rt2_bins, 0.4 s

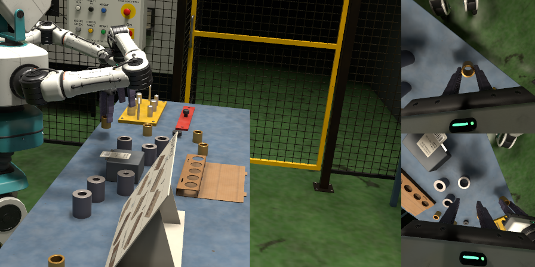R 444 -146 205, 17 1 -99, -5 100 0, 52. L 480 53 72, 1 0 -100, -1 100 0, 39. Base. Camera -669 -1804 825, 63 70 -34, 76 -65 8

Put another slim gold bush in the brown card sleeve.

0 181 163 101 128 128 150 152 113 162 181 128 128 128 200 128 128 128
